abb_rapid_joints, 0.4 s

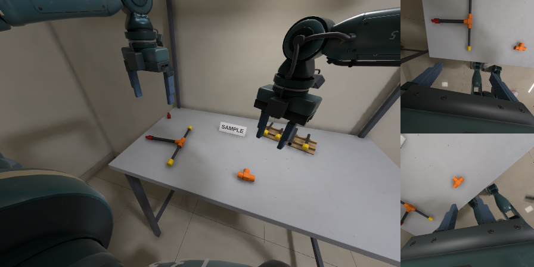R joints 125 10 -108 83 -53 84 -91, 442 3 228, -1 1 -100, -40 -92 -1, 47. L joints -19 129 36 98 128 -95 28, 401 336 298, 0 0 -100, 0 -100 0, 110. Torso joints 353. Base. Camera 108 39 447, 73 36 -58, 44 -90 0
T_ROB_R: MoveAbsJ [125.5,10.3,-108.3,83.4,-53.5,84.3,-90.7], vmax, fine, tool0;
T_ROB_R: g_MoveTo 46.6;
T_ROB_L: MoveAbsJ [-18.8,128.9,36.2,97.7,127.9,-95.3,28.4], vmax, fine, tool0;
T_ROB_L: g_MoveTo 110.0;
Set_torso [353.4];
Set_base [0.0,0.0,0.0];

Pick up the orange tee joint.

T_ROB_R: MoveAbsJ [121.2,7.9,-117.8,83.2,-54.2,72.8,-59.8], vmax, fine, tool0;
T_ROB_L: MoveAbsJ [-18.9,128.9,36.1,97.9,127.9,-95.1,28.4], vmax, fine, tool0;
Set_torso [354.5];
